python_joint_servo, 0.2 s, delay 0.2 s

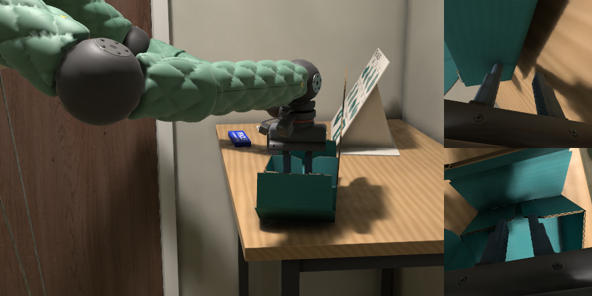R joints 61 20 -81 84 63 -85 -24, 795 40 81, 0 0 -100, -100 5 0, 28. L joints 30 53 -48 83 112 -37 -1, 829 376 45, 47 -69 -55, 3 63 -77, 42. Torso joints 870. Base. Camera 829 -1205 471, -15 96 -25, 99 15 -2
right.servo_j([1.067, 0.344, -1.421, 1.459, 1.094, -1.484, -0.424])
right.gripper.move(0.028)
left.servo_j([0.521, 0.923, -0.841, 1.442, 1.961, -0.644, -0.009])
left.gripper.move(0.042)
torso.move(0.870)
base.move(0.000, 0.000, 0.000)

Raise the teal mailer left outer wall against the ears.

right.servo_j([1.060, 0.341, -1.424, 1.450, 1.094, -1.475, -0.429])
right.gripper.move(0.029)
left.servo_j([0.516, 0.905, -0.837, 1.472, 1.967, -0.627, 0.021])
